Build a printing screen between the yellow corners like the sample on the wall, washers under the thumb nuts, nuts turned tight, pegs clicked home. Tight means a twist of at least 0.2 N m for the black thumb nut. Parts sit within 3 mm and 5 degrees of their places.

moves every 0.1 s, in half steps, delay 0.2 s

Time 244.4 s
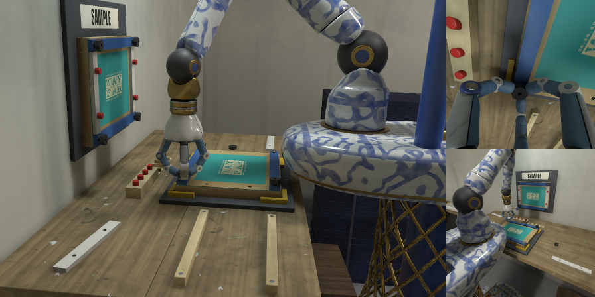C516 R481586486501600500587499450020t500481632i515509632m486509632e519459519

R500498500500612500500
R498498500500614500500
R498498500500614500500e508490453
R500498500500614500500
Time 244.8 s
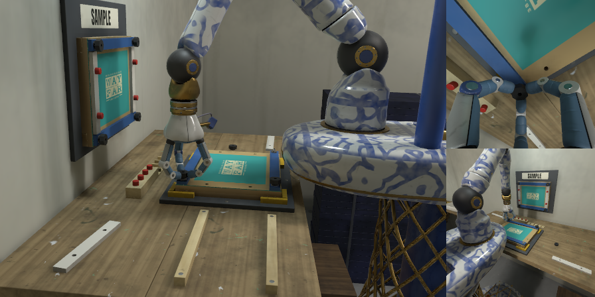C516 R481586486501600499529499404020t500481632i515509632m485509632e520456510

R500498500500612500500
R498498500500612500500m509491492
R498498500500614500500
R500498502500614500500
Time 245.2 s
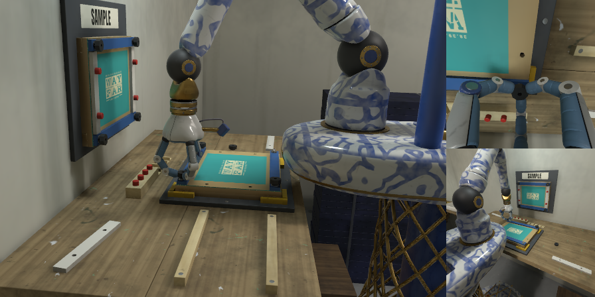C516 R480586486500600500437500422020t500481632i515509632m486509632e522454501

R500498502500612500500
R500500502500612500500
R500500502500612500500
R500498502500614500500
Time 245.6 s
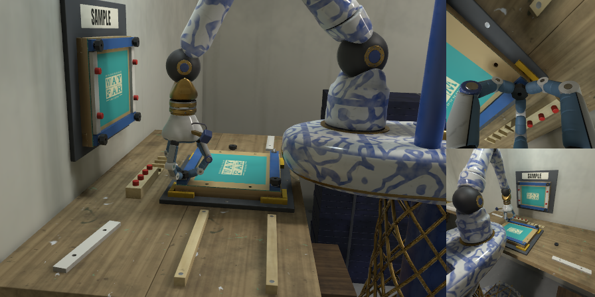C516 R480586487500600500400500497020t500481632i515509632m485509632e523454493

R500498500500614500500
R500500500500612500500
R500500502502612500500
R502498500502612500500
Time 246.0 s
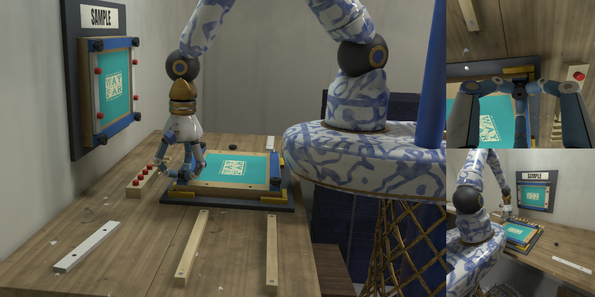C516 R480586487501600501433500574020t500481632i515509632m485509632e525455485

R502500500500614502500
R502500502500614502500
R502498500500612500500
R502500500500612500500
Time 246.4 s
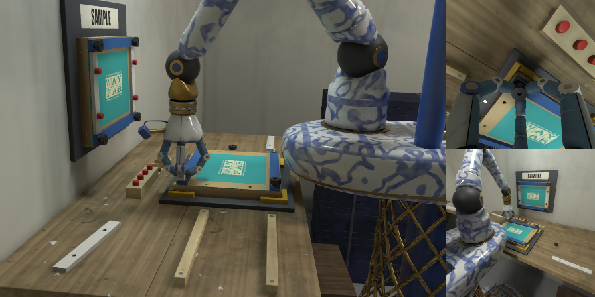C516 R480586487501600501513499599020t500481632i515509632m485509632e526457476

R502500500502614500500
R502500500502614500500t500508495i491494494m509491493
R500500500500612500500
R500500500500612500500
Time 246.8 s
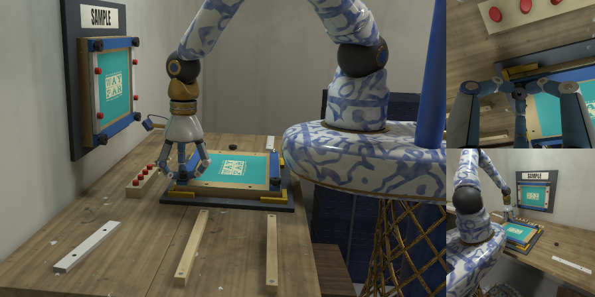C516 R481586487501600501584499555020t500481632i515509632m485509632e528460468

R500500498500610500500e511526457
R500500498500592500500
R500500500500570500500
R500500500500538500500
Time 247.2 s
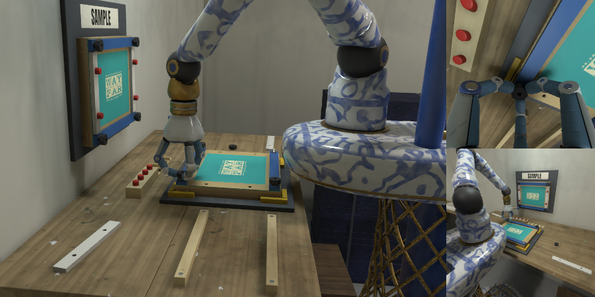C516 R481586487501600500597500476020t500481632i515509632m485508632e530465459

hold
hold
R500500500500492500500t500506497i493495496m507493495
R500498500500482500500t500502499i497498499m503498499
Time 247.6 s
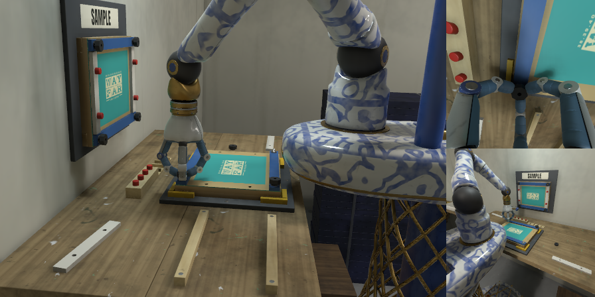C516 R481586487500600500588500453020t500480632i515508632m485508632e531467456

R500498502500462498500t500499500i501500500m500501500
R500500502500438498500t500499500i501501500m499501500
R500500500500412500500t500498499i502501499m499501499
R498500500500394500500m498501499
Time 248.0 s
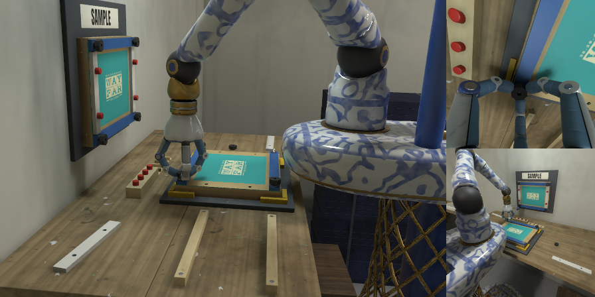C516 R481586487501600500596499473023t500479632i516509632m484509633e531466458

R498500500500386500500t500498500i502501500
R500500502500384500500t500499500
R500498502500384500500t500501500i501500500
R500498500500384500500t500501500i501500500m499501500
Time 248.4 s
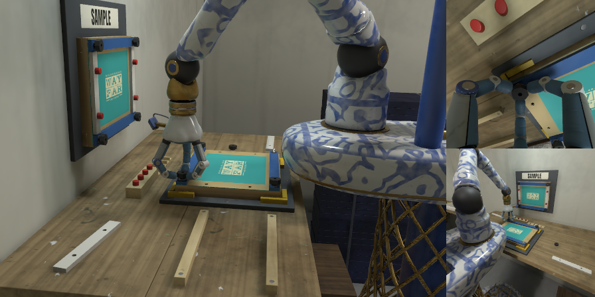C516 R480586487501600501586498551027t500477632i518510632m482510632e529462465

R498498500500384500500
R498500500498384500500i501501501m499501501
R500500500498386500500
R500498500500386500500
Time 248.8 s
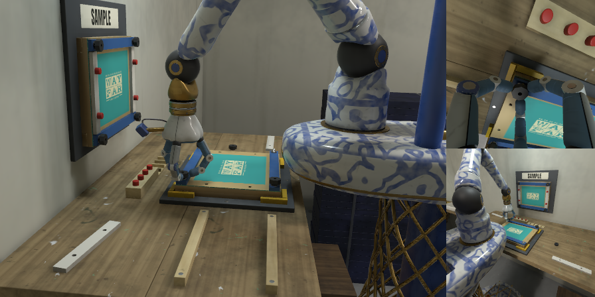C516 R480586487501600502516498599028t500478632i519510632m481511632e527458473

R500498500500384500500
R498500500500384498500
R498500500500386498500
R500500498500386500500
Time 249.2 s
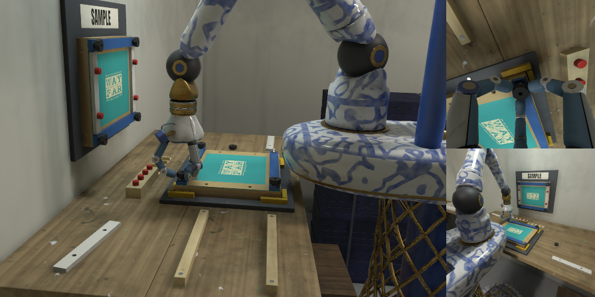C516 R480586487500600501434499575029t500478632i519511633m480511633e525455482

R502498498500384500500
R502498500500384500500t500500501
R500500500500386498500
R500500500500386498500
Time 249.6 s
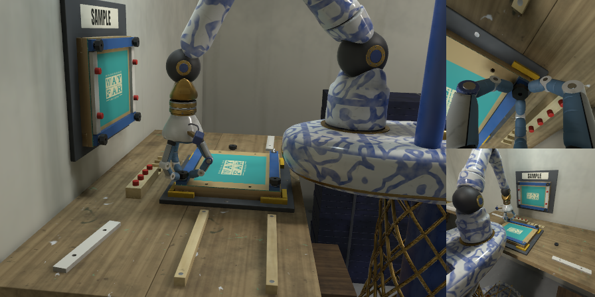C516 R480586487500600501400500508029t500478632i519511633m480511633e524454490

R502500500498386500500
R502500500498384500500
R502500500500384500500
R502500500500386500500
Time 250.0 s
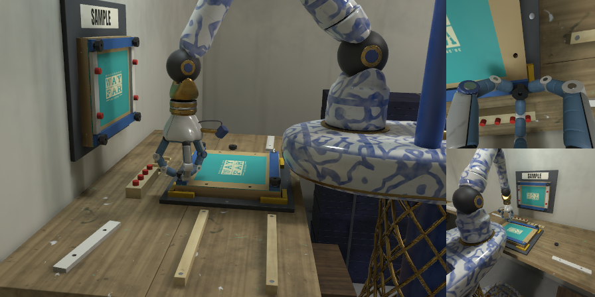C516 R480586486500600500438500421029t500477633i519511633m480511633e522454499

R502498502500386500500
R500498502500386500500
R500500500500384500500
R500500500500384500500
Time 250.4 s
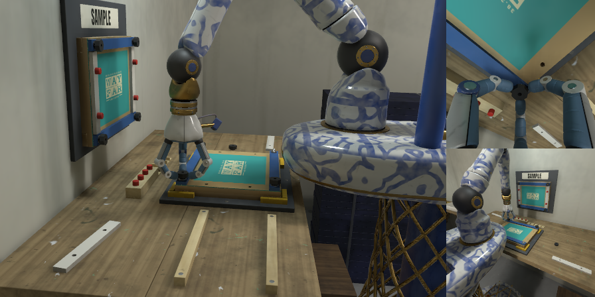C516 R481586486501600500521499402029t500477633i519511633m480511633e521456508

R500500502500386500500e493512534
R500500502500386500500
R502500502500384500500
R500500502500384500500
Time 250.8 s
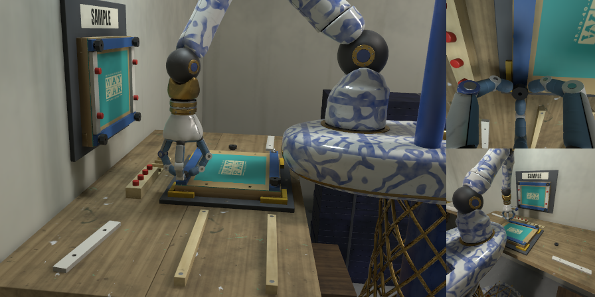C516 R481586486501600500589499454029t500477633i519511633m480511633e519458517

R500500500500386500500
R500500500500388500500
R498500502500406500500
R500500502500432500500
